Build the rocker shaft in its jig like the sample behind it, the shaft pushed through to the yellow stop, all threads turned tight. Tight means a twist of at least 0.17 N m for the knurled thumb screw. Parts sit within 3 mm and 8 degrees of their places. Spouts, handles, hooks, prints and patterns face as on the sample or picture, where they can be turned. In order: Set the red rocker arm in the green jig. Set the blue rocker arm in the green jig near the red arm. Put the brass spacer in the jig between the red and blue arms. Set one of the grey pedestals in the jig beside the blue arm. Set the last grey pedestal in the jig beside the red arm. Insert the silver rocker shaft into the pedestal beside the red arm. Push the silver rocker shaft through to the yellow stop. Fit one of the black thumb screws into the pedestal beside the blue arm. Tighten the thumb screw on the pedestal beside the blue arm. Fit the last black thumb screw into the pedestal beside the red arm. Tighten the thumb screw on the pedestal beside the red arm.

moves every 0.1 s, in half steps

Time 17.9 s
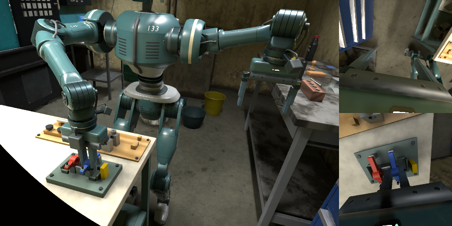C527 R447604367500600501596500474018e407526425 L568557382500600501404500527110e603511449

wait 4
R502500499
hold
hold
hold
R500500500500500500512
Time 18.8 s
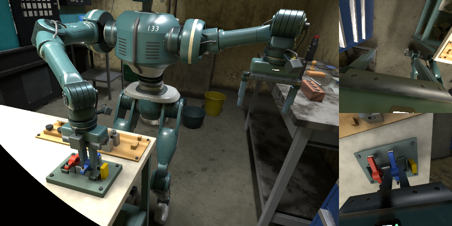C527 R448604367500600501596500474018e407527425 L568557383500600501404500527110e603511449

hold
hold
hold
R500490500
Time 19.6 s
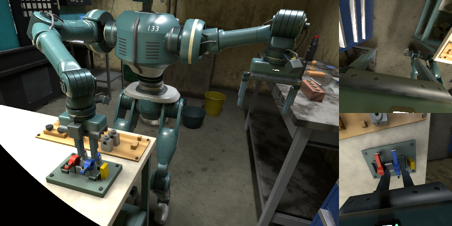C527 R447595369500600500598500481030e403520426 L568557382500600501404500527110e603511449

R459480570502428499500e424460531
R449512589502410499500e413480536
R447522595500404500500e411494541
R447522595500402500500e417498545
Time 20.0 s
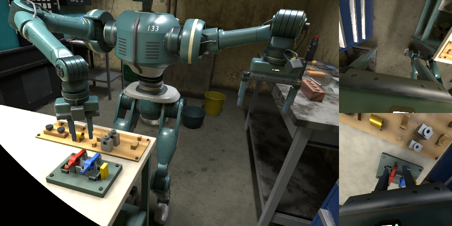C527 R437594386500600500592500540036e385515434 L568557383500600501404500527110e603511449

R447522595501402502500
R448522592503404501500
R451522589503408501500
R463526571502428499500
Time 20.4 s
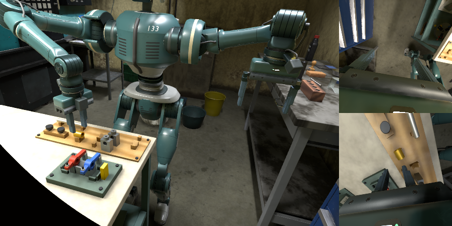C527 R426598406500600500545500590036e370515445 L568557383500600501404500527110e603511449

R479530542502458499500
R490528517502482499500
hold
hold
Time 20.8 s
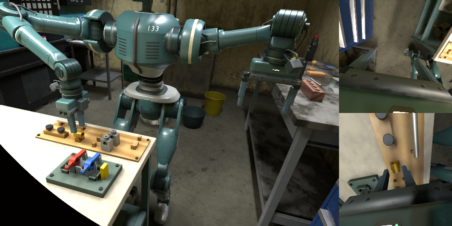C527 R424603412500600501526499597036e366518448 L568557382500600501404500527110e603511449

hold
R500508500
R500518500
R500524500
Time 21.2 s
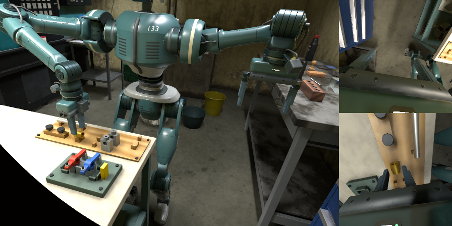C527 R424606412500600501526499597036e366519447 L568557383500600501404500527110e602511449

R502522499501502502500
R502520499
R500518500
hold
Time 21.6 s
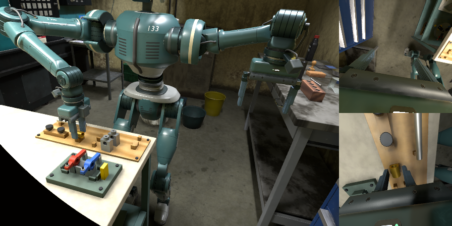C527 R424610412499600501527499596036e367521446 L568557383500600501404500527110e602511449

hold
hold
R500500500498500501482
hold
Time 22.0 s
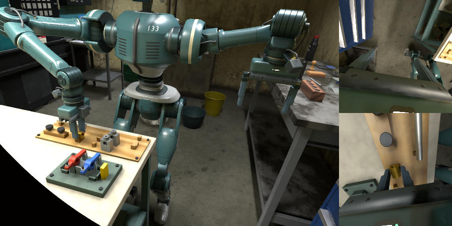C527 R424610412499600501527500596025e367522446 L568557383500600501404500527110e602511449

hold
R500500500
R500490500e499486503
R500474500502500499493
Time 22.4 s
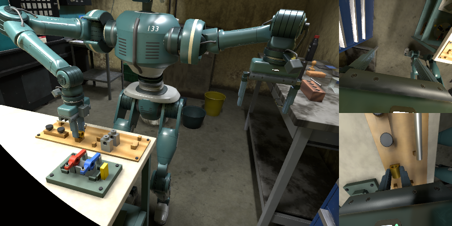C527 R424608412499600501527500596024e367521446 L568557382500600501404500527110e602511449

R505454491500500500504
R510436478
R520440456
R531462430
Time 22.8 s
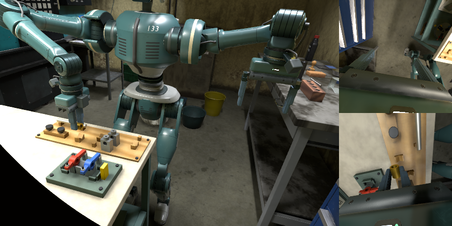C527 R426597405499600501527500596024e369515446 L568557383500600501404500527110e602511449

R537484414
R541492408
R541492408499500498500
R541490408
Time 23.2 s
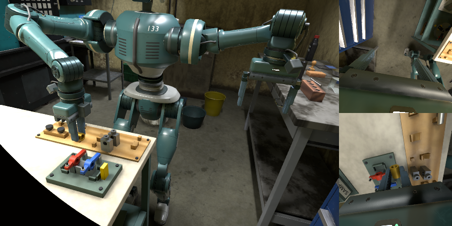C527 R435595386500600501527499596024e382518435 L568557383500600501404500527110e602511449

R540492411
R536496417
R526504434
R515518463
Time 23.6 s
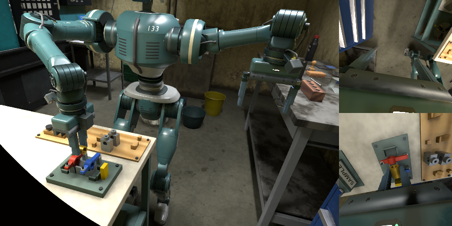C527 R441595370500600501527499596024e397523428 L568557382500600501404500527110e602511449

R506520484
hold
R499502498
hold
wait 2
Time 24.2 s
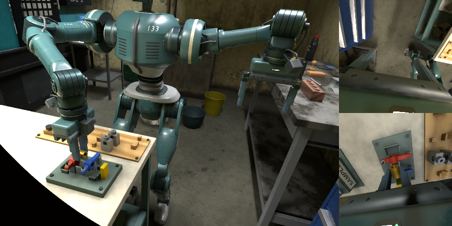C527 R442597369500600501527499596024e399525427 L568557382500600501404500527110e602511449

R500502500
R500506500
R500512500
R500518500
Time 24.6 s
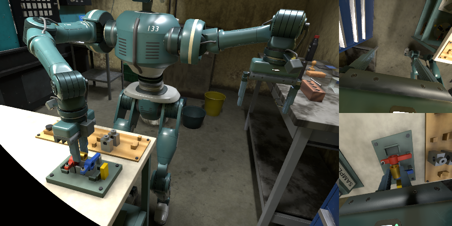C527 R442599369500600501527499596024e399526427 L568557383500600501404500527110e602511449

R500522500
R500522500
R500520500
R500518500
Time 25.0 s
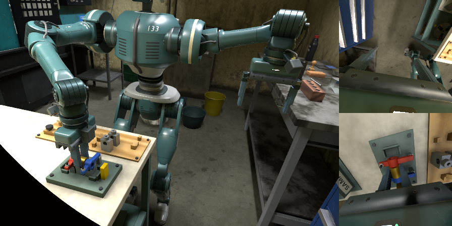C527 R442604369500600501527499596024e400528427 L568557383500600501404500527110e602511449

R500512500
hold
hold
R500500500500498500513
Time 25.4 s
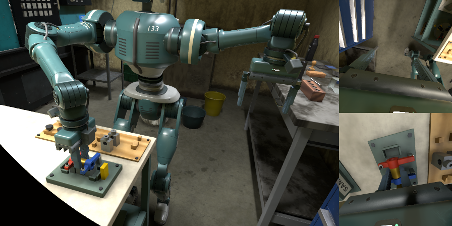C527 R442605369500600501527499596024e400529427 L568557383500600501404500527110e602511449

hold
hold
hold
R500496500e504492498
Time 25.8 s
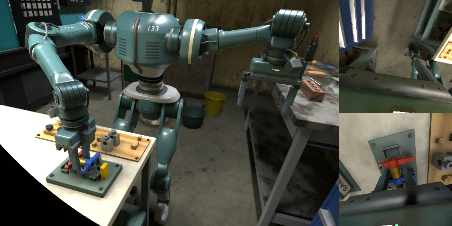C527 R442605369500600501526499597037e400529427 L568557383500600501404500527110e602511449

R500482500
R501464502500498500500
R505448515500488500500
R511440530500472500512
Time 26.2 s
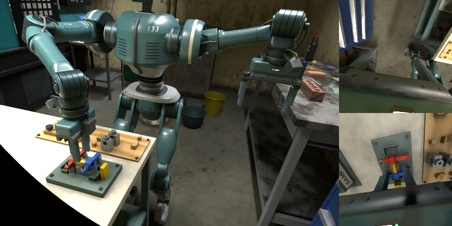C527 R442596371500600501520499598037e399524427 L568557382500600501404500527110e602512449

R519460553500446500500
R525488574500424500500
R530504585500414500500
R530504585500414500500
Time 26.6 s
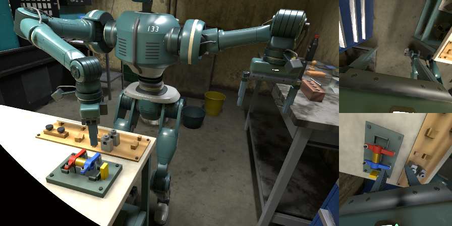C527 R448593387500600500466500594049e392519430 L568557383500600501404500527110e602512449

R530504585502414499500e485492506
R530506585502414499500e490488507
R528508579501420502500e494498502
R525512572501430502500e500502500
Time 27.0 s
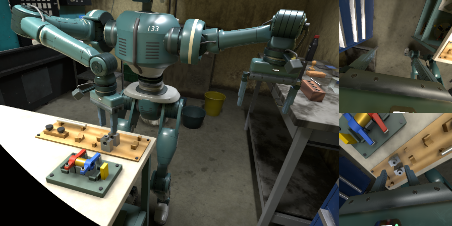C527 R454595404499600500418499558049e389518432 L568557383500600501404500527110e602512449

R518518547502454499500
R510524522502478499500
R502518506502492499500
hold
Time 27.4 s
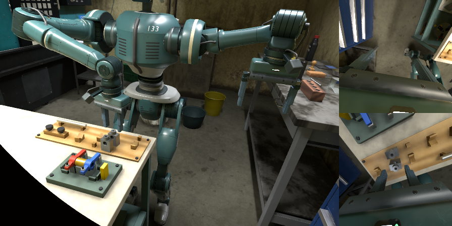C527 R456598408500600501410499543049e390520431 L568557382500600501404500527110e602511449

hold
R500500500
R500502500
R500510500
R500520500
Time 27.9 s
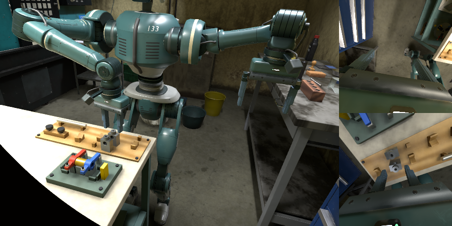C527 R456600408500600501410499544049e390520431 L568557383500600501404500527110e602511449

R500524500
R500526500
R500526500
R500526500
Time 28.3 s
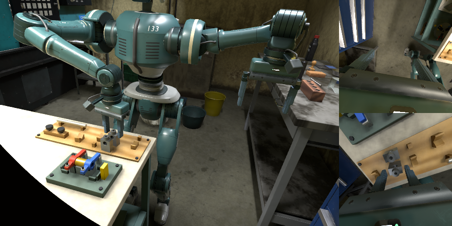C527 R456605408500600501410499544049e390523430 L568557383500600501404500527110e602511449

R500524500
R500522500500500500482
hold
R500504500
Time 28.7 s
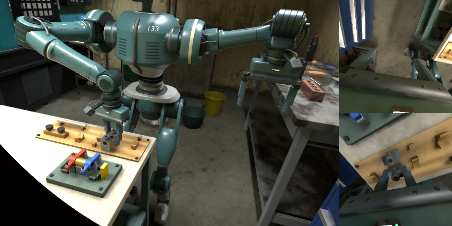C527 R456609408500600501410499544036e391526430 L568557383500600501404500527110e602511449

hold
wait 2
R500498500500500500493
R500482500498500501504
R500458500
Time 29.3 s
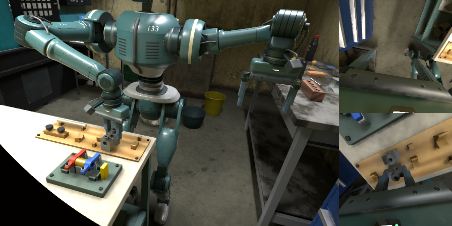C527 R456607408499600500410499544036e391525430 L568557382500600501404500527110e602512449

R500430500500500500500
R498412496500504500500
R497412477500522500500
R497426453500544500500
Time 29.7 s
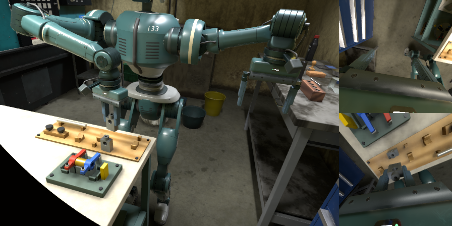C527 R455590405500600500415499553036e389517432 L568557383500600501404500527110e602511449

R497456427500568500500e522478495
R496482410500584500500e534492488
R494494400500592500500e539502485
R494496400500592500500
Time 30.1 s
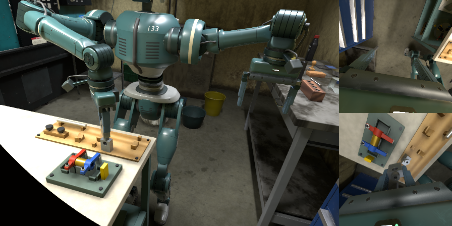C527 R454585386500600502461499592036e395515430 L568557382500600501404500527110e603512449

R492496401498592501500
R494500405498590501500
R494520422498574501500
R496540445498552501500
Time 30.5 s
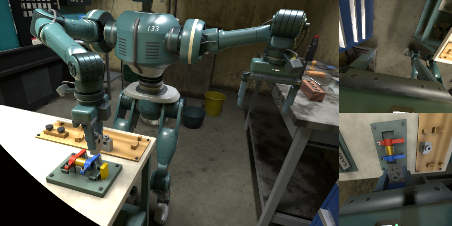C527 R453588368500600502519498598036e407519426 L568557382500600501404500527110e602511449

R498556470498528501500
R500558489
R502552499
R500538500
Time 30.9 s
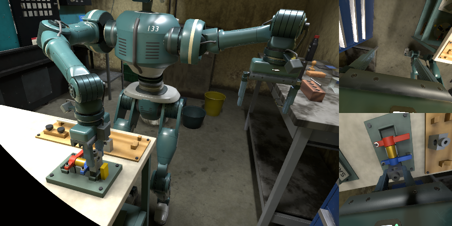C527 R453599366499600501527499596036e411527424 L568557382500600501404500527110e602511449

R498520501
R500506500
hold
hold
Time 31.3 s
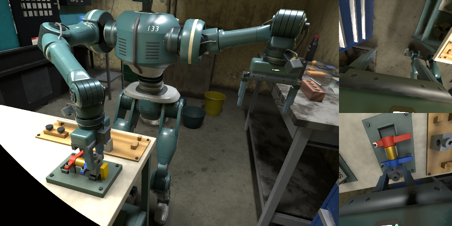C527 R453601366499600501527499596036e411528424 L568557382500600501404500527110e602511449

R499506503499500498500
R499516503
R498522501
R500520500
